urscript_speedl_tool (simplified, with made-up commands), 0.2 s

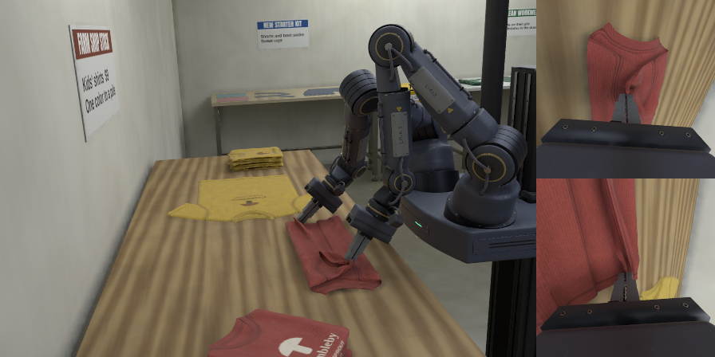R 78 560 1514, -70 71 -8, -71 -70 -8, 2. L 179 551 1202, -52 85 -5, -85 -52 -10, 2. Base. Camera 588, -1 27 96, 100 5 0

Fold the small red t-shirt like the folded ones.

right: speedl(in_tool([0.000, -0.006, -0.003, -0.06, -0.01, 0.00]), a=5)
right: rq_move(255)
left: speedl(in_tool([0.003, -0.014, 0.003, 0.00, 0.00, 0.00]), a=5)
left: rq_move(255)
set_base([0.000, 0.000, 0.00])
